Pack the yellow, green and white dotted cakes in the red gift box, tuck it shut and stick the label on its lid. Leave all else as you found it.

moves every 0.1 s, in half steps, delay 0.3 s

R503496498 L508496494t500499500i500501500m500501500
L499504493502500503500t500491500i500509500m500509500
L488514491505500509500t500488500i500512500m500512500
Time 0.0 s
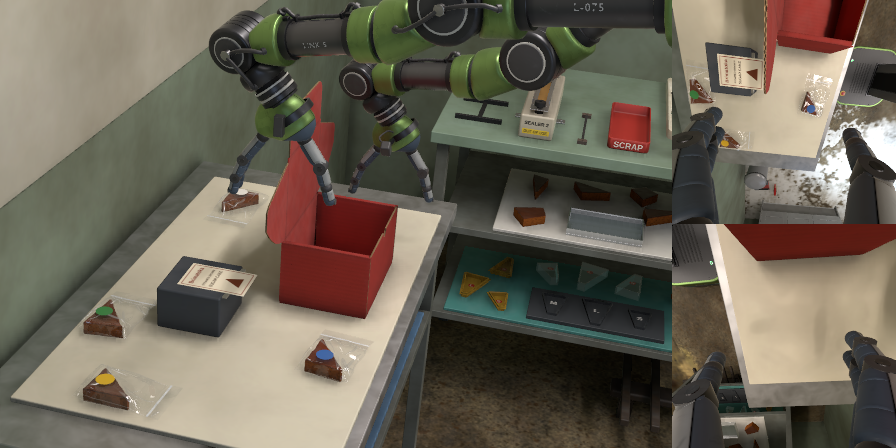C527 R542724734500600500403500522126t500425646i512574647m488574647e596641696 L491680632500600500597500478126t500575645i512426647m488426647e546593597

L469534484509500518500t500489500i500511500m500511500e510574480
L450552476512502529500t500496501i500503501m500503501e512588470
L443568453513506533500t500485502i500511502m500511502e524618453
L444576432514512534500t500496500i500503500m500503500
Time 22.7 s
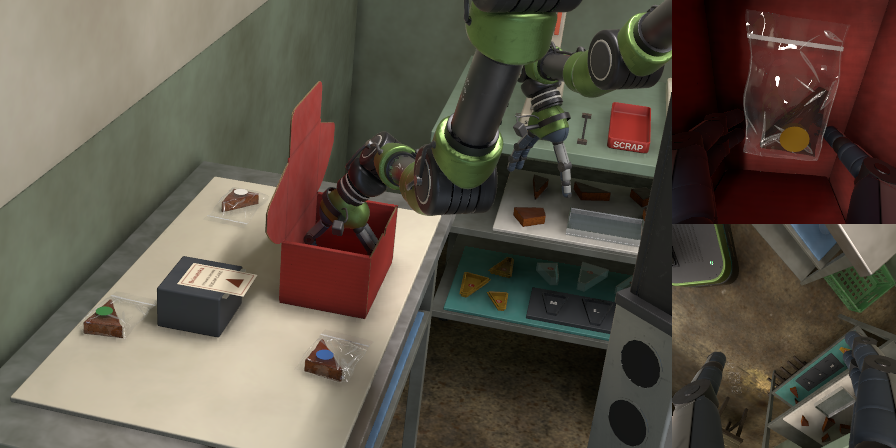C527 R619724760500600500443500582126t500425646i512574647m488574647e633640696 L518743690501600500403501526086t500553646i512449646m488449646e553660605

L501344492498500500500t500504500i500496500m500496500
L504354462490500498500t500509500i500491500m500491500
L507376422482498497500
L501404383474494496500
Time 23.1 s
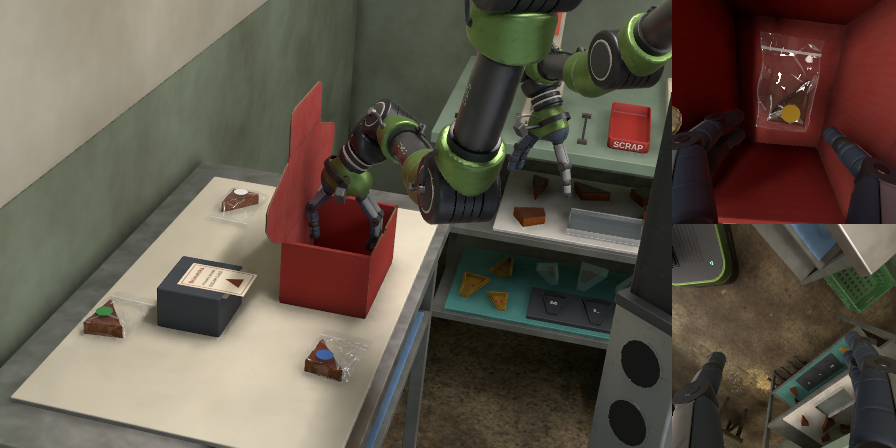C527 R619724760500600500443500582126t500425646i512574647m488574647e633640696 L518725691501600500403501526086t500552646i512449646m488449646e554662602

L493428357470490495500
L484446341467486492500
L477458336467482490500
L469466335467478490500
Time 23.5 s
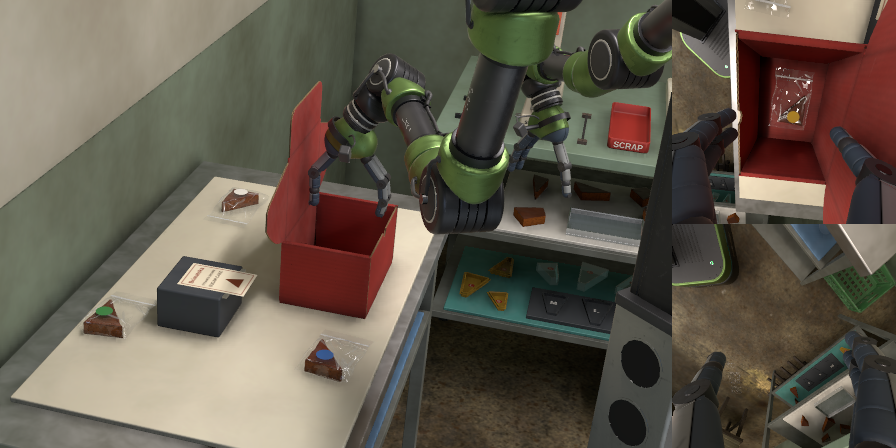C527 R619724760500600500443500582126t500425646i512574647m488574647e633640696 L519706679502600492403504524103t500561646i512440647m488441646e555663597

L462470336469474491500
L450476340471470491500
L432484347475470492500
L406500371479480492500
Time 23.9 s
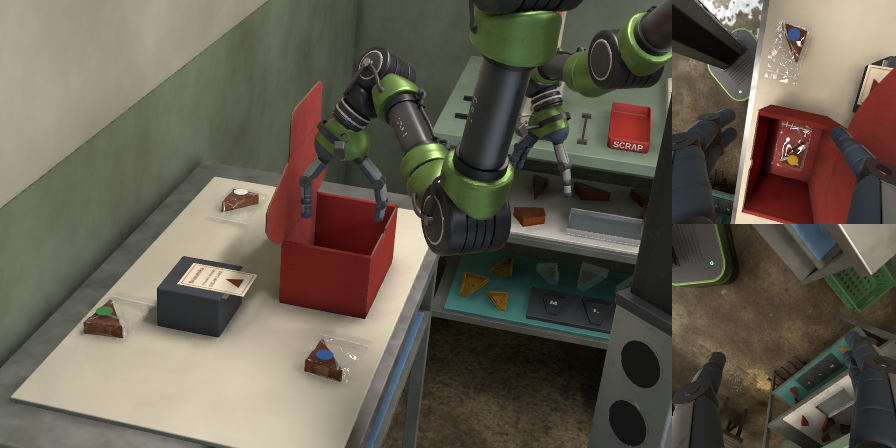C527 R619724760500600500443500582126t500425646i512574647m488574647e633640696 L515699654508597476402512514104t500561646i512440646m488440646e555666587

L379516397485494493500
L358532430493508495500
L345544456501518496500
L341554480506524499500
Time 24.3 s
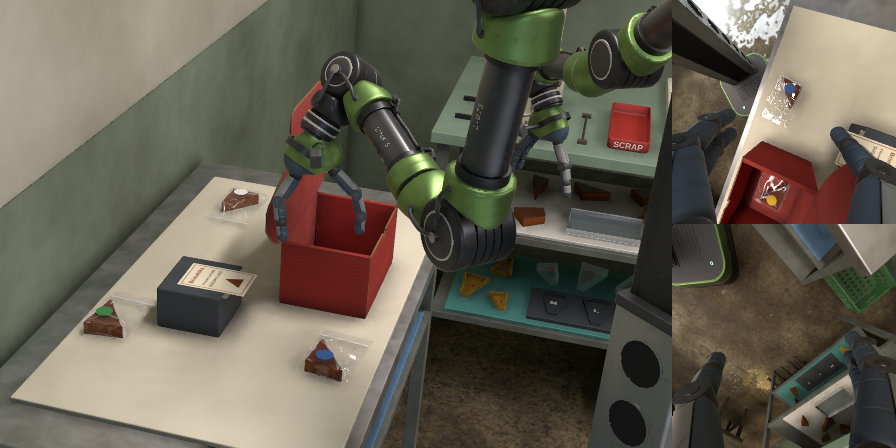C527 R619724760500600500443500582126t500425646i512574647m488574647e633640696 L505697632517593466402517498104t500561646i512440646m488440646e555667580

L341560496512526500500
L341564506516524503500
L342566512519522505500
L343566517525518508500
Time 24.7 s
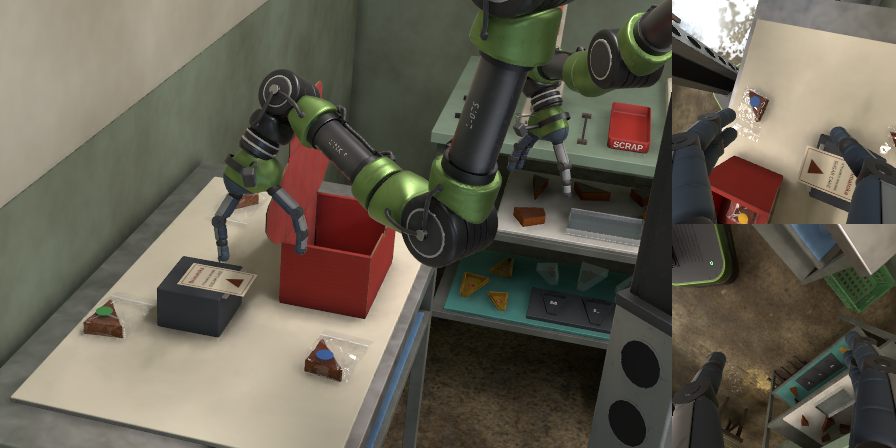C527 R619724760500600500443500582126t500425646i512574647m488574647e633640696 L481703625517592464402520507104t500561646i512440646m488440646e549666582

L344566521527516509500
L344566523531512511500
L346564523533508511500
L356558523534504514500
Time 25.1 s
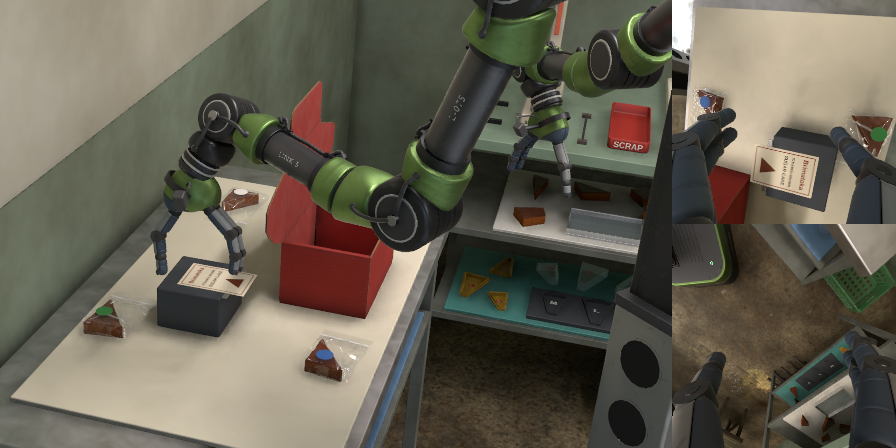C527 R619724760500600500443500582126t500425646i512574647m488574647e633640696 L457713627512595472404518520104t500561646i512440646m488440646e538663587

L371552519532502513500
L396540515529500511500
L423528512523498510500
L454516507
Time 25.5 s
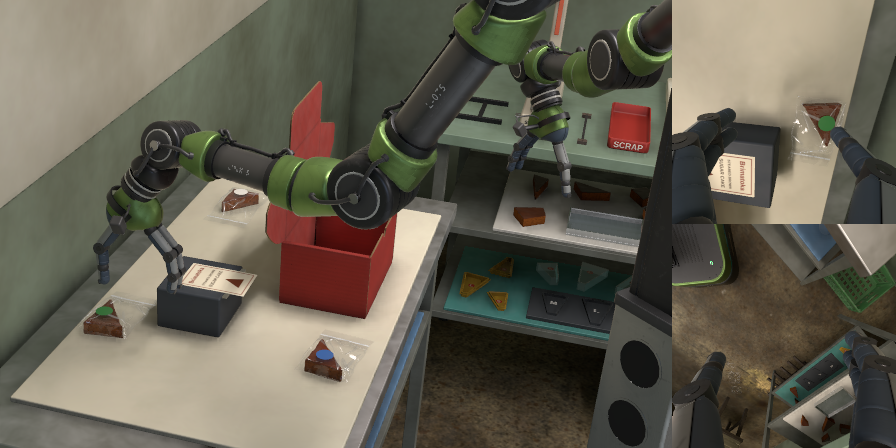C527 R619724760500600500443500582126t500425646i512574647m488574647e633640696 L433723632506599487404509526104t500561646i512440646m488440646e524657591

hold
hold
L500500498
hold
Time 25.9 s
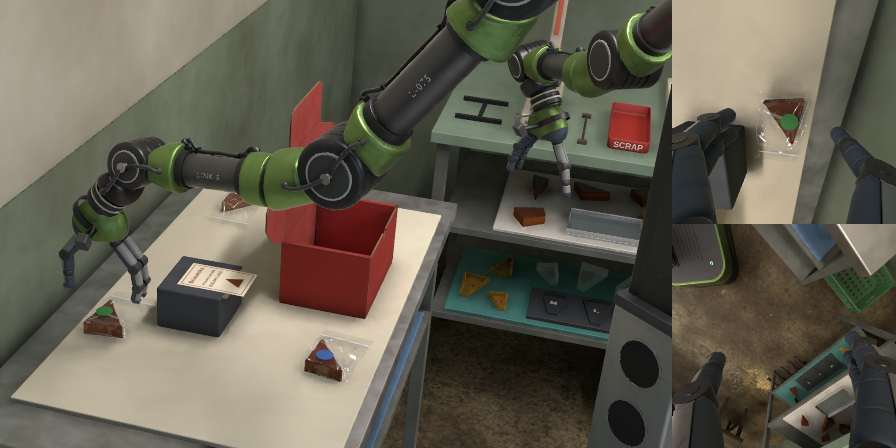C527 R619724760500600500443500582126t500425646i512574647m488574647e633640696 L421728634502600499404502526104t500561646i512440646m488440646e513651593

hold
L504516501
L508534503500502500500
L511550506
L513558506
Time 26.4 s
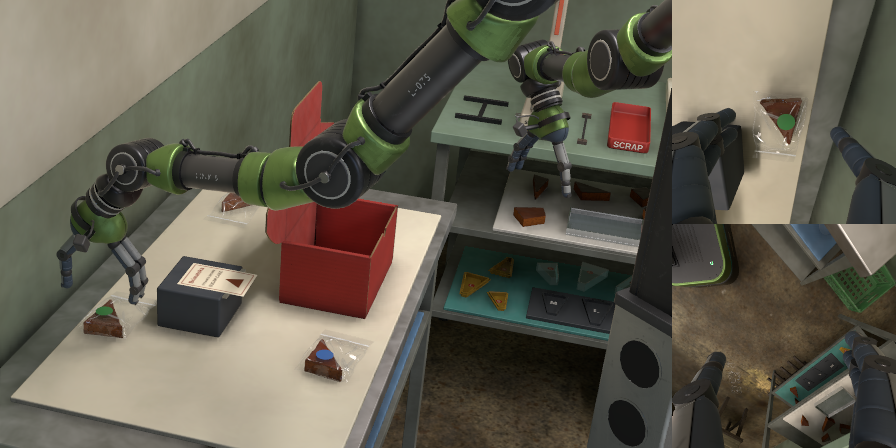C527 R619724760500600500443500582126t500425646i512574647m488574647e633640696 L420728634501600499404501526104t500561646i512440646m488440646e512651593

L510560504502502500500
L508558501
L504554499
L502546498
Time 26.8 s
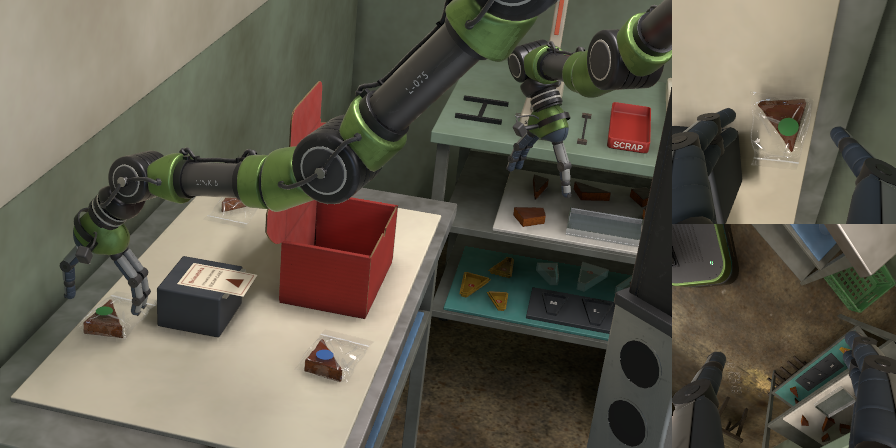C527 R619724760500600500443500582126t500425646i512574647m488574647e633640696 L421734635501600499404501527104t500561646i512440646m488440646e511649594

L504530499
hold
hold
Lt500496500i500505501m500505501
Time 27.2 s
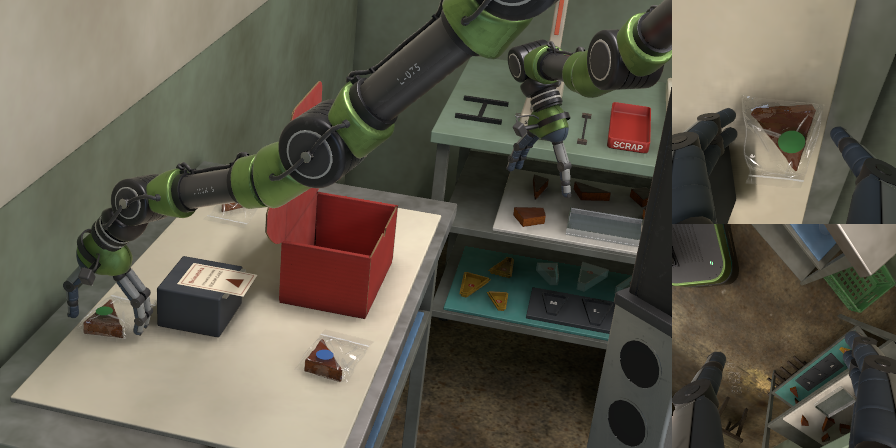C527 R619724760500600500443500582126t500425646i512574647m488574647e633640696 L422744635501600500404501528104t500561646i512440646m488440646e505644597

L505502497t500489500i500513501m500513501
L505502497t500489500i500513500m500513500
Lt500502500i500513500m500513500
Lt500505500i500513500m500513500
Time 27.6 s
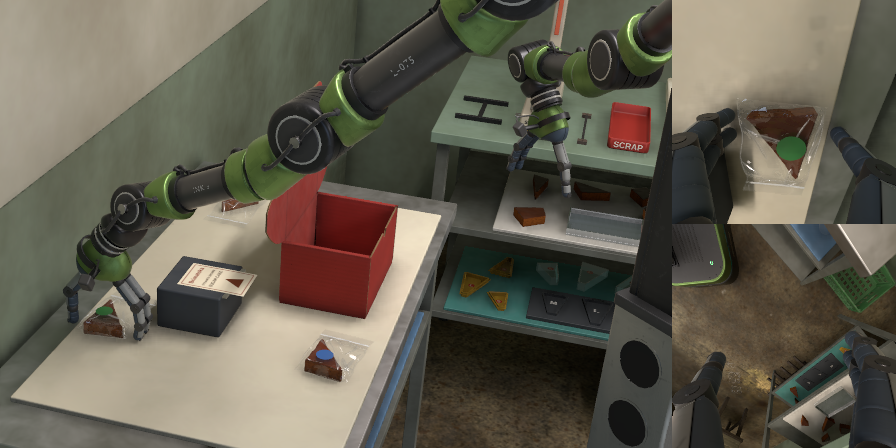C527 R619724760500600500443500582126t500425646i512574647m488574647e633640696 L422746636501600500404501528103t500560646i512440646m488440646e502641598

Li500513501m500513501
Li500513501m500513501
Lt500498500i500502500m500502500
Lt500493500i500504500m500504500
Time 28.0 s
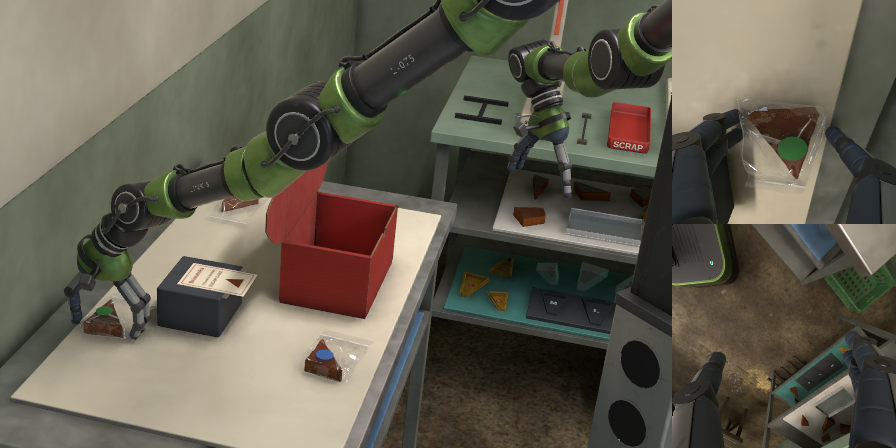C527 R620724760500600500443500582126t500425646i512574647m488574647e633640696 L422746636502600500404502528090t500556646i512449646m488449646e502640599

Lt500489501i500506500m500506500
Lt500490500i500509500m500509500
Lt500491500i500510500m500510500
Lt500492500i500510500m500510500
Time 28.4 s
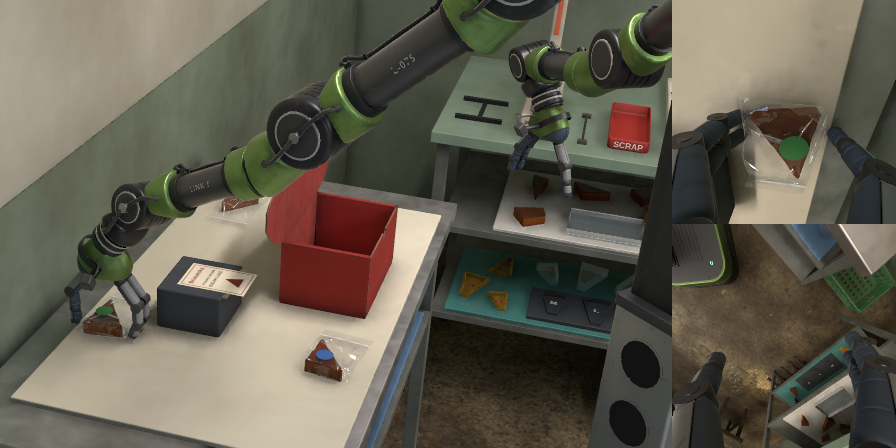C527 R620724760500600500443500582126t500425646i512574647m488574647e633640696 L422745636502600500404502528088t500557645i512451646m488451646e501640599

Lt500492500i500511500m500511500
Lt500492500i500511500m500510500
Lt500491500m500510500
Li500510500
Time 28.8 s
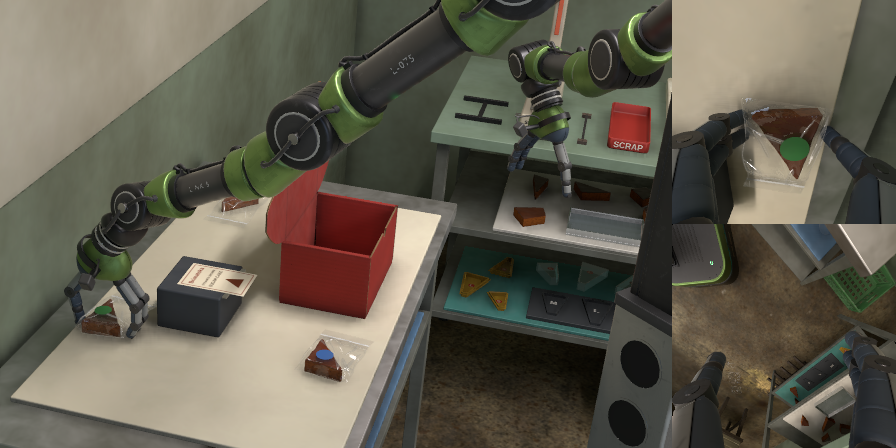C527 R619724760500600500443500582126t500425646i512574647m488574647e633640696 L422745636502600500404502528078t500549645i512454646m488455646e501640599

Lt500491500m500509500
hold
hold
L505484495500500502500
L505458495
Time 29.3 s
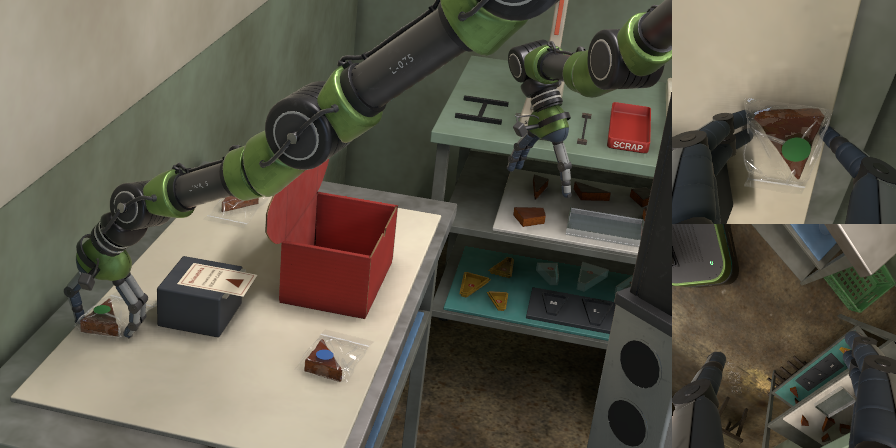C527 R619724760500600500443500582126t500425646i512574647m488574647e633640696 L422745636502600500404502528073t500549645i512458646m488459646e501640599

L509420495506494499500t500489500i500508500m500507500
L517384497513486496500t500490499i500508499m500507499
L539366494520476491500t500491499i500509499m500508499
L564364490523470486500t500492499i500508499m500508499
L601386478515468484500t500495500i500506500m500506500
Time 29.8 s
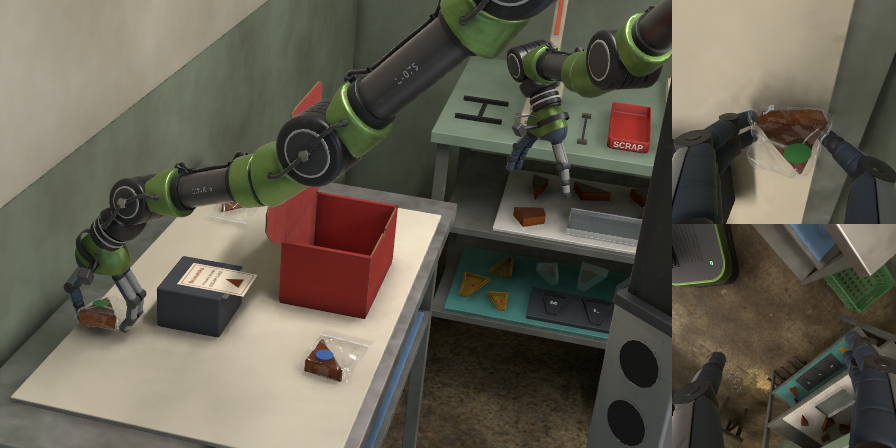C527 R619724760500600500443500582126t500425646i512574647m488574647e633640696 L422741636502600500404502527061t500542646i512464646m488465646e508647596

L629416467505472485500t500497500i500504500m500504500
L651446456494472485500
L660466450488472486500t500498500
L664478442486468488500t500499500i500502500m500502500
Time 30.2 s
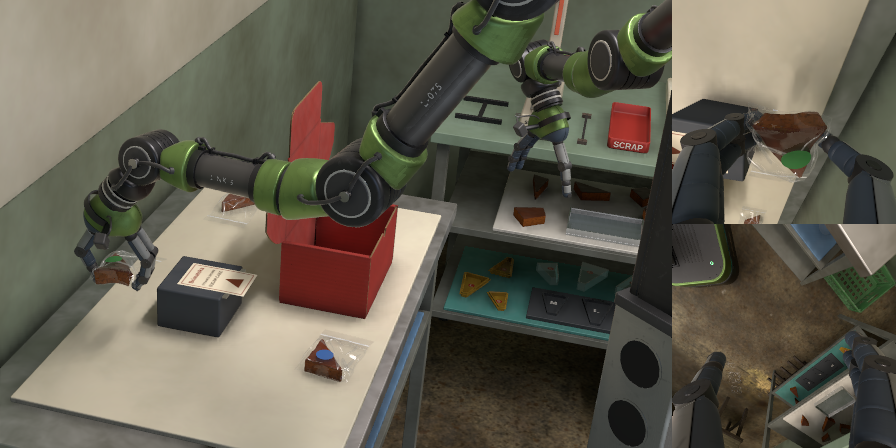C527 R619724760500600500443500582126t500425646i512574647m488574647e633640696 L430721635506599511401505514050t500537645i512470646m488470646e521657588

L664484440482468489500
L662484440477468490500
L661482446475470492500t500498500i500502500m500502500
L662474464475480494500
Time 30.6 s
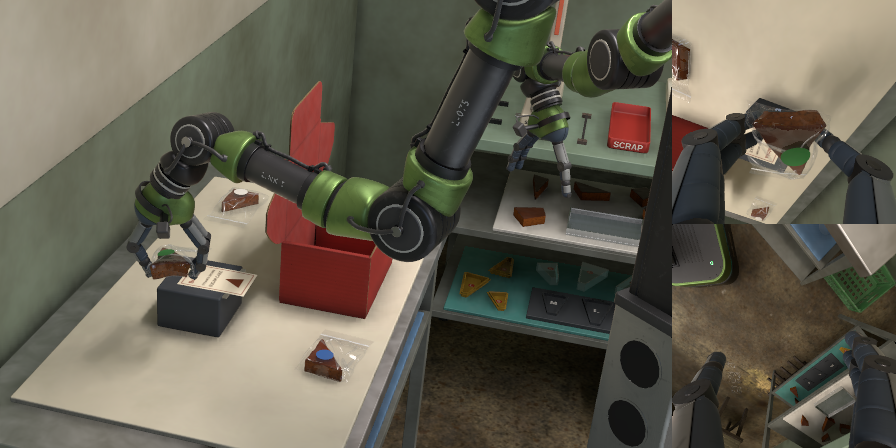C527 R619724760500600500443500582126t500425646i512574647m488574647e633640696 L453714628512599508401512498051t500538645i512470646m488470646e540665581

L662468488477494494500t500498500i500502500m500502500
L651462531483514493500
L634460571493530493500
L610464607505542493500t500498500
